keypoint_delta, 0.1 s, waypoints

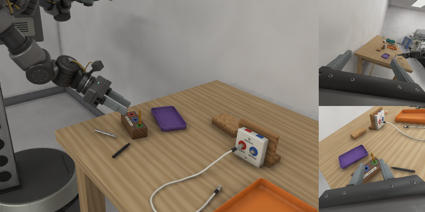R -97 435 858, 85 51 -9, -10 0 -99, 42. L -272 211 1542, 78 7 -62, -62 3 -78, 110. Camera 529, 1 45 89, 100 -3 0

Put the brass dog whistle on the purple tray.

R505510500 L500500500
